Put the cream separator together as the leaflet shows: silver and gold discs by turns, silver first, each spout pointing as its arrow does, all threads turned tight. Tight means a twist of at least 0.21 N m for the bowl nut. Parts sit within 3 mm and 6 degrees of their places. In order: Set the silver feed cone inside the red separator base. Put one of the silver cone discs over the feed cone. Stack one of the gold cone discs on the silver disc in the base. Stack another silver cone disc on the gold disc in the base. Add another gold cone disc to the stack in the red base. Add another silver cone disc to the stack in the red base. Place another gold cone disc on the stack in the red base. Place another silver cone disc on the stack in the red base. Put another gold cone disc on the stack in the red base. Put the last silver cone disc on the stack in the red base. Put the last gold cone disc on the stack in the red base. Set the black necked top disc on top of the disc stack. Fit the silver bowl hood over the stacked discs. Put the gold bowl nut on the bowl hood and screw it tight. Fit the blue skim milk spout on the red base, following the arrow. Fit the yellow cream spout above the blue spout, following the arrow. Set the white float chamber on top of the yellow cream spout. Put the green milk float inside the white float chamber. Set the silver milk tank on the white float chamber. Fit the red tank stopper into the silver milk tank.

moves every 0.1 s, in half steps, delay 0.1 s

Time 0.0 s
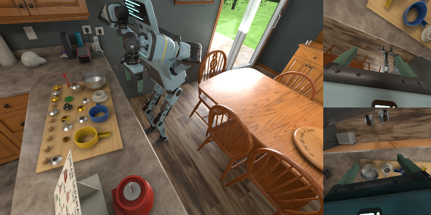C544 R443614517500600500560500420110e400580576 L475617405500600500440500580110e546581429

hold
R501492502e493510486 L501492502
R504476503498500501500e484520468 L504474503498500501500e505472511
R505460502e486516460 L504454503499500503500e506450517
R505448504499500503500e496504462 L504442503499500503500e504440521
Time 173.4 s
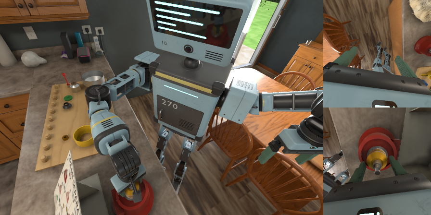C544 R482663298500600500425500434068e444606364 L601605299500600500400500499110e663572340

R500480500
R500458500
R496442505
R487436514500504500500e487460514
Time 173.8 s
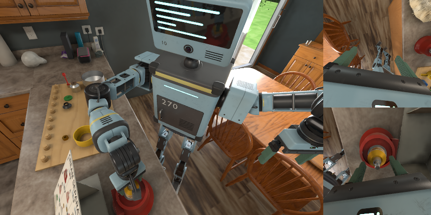C544 R482656298500600500425500434068e444604364 L601605299500600500400500499110e663572340

R461450538500508500500
R434470563500514500500
R413492580500520500500
R406504589500524500500
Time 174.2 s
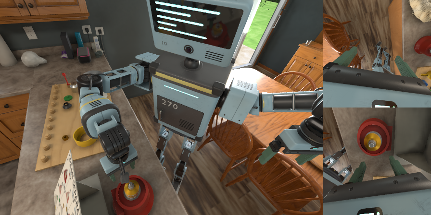C544 R472647308500600499420500440068e435597372 L601605299500600500400500499110e663572339

R405514591502526499500
R405516591502528499500
R405520591502532499500
R406520593502534499478e443510612
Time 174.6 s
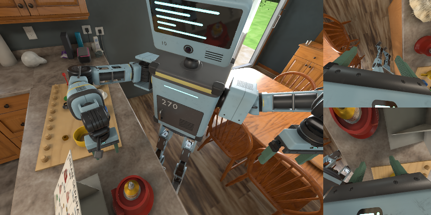C544 R452650328500600499409500458068e417599393 L601605299500600500400500499110e663573340

R406520593502536499500e453510614
R405518591501536502500e463514616
R405518591501536502500e473518615
R405516591500538500500e483518616
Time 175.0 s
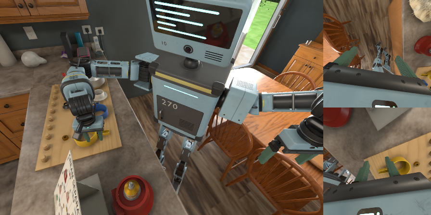C544 R432654349500600499401500484046e406602418 L601605299500600500400500499110e663573339

R405518591502540499500
R405520591502540499500
R405518591500538500500
R408518592500538500500
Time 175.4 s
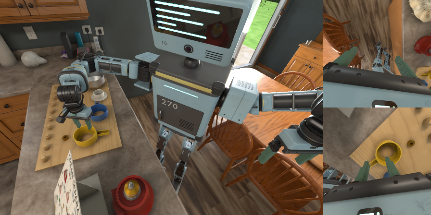C544 R412658370500600500401501514046e405607443 L601605299500600500400500499110e663572340

R406518593501540502500
R405518591501538502500
R405518591500536500500
R408518592500536500500
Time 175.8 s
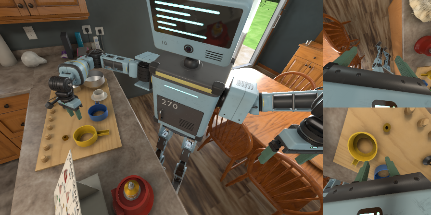C544 R392662390500600500409500542046e409611463 L601605299500600500400500499110e663572340

R408518592501536502500
R406518593501534502500
R406518593500530500500e514510531
R408520592500528500500e508510520
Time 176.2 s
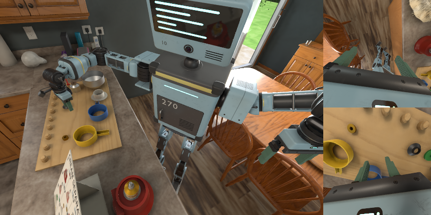C544 R372666411500600500423500564046e414612474 L601605299500600500400500499110e663572340

R408524592500526500500e503506510
R411524589501524502500
R422538580501520502500
R434546563501514502500
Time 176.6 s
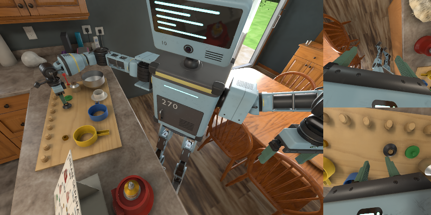C544 R353672432500600500437500577046e415613476 L601605300500600500400500499110e663572340

R458544537
R484538513501502502500
R496526502
R499512498
